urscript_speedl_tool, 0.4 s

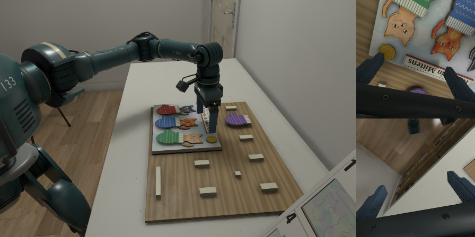R -330 157 219, 0 100 0, 51 0 86, 110. L 77 425 680, -1 100 0, -24 -1 97, 110. Base. Camera 1290, -1 53 85, 100 3 0

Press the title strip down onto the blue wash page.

speedl(in_tool([0.000, 0.000, 0.000, 0.00, 0.00, 0.00]), a=5) # right
rq_move(0) # right
speedl(in_tool([-0.024, 0.002, 0.036, 0.00, 0.00, 0.44]), a=5) # left
rq_move(1) # left
set_base([0.000, 0.000, 0.000])
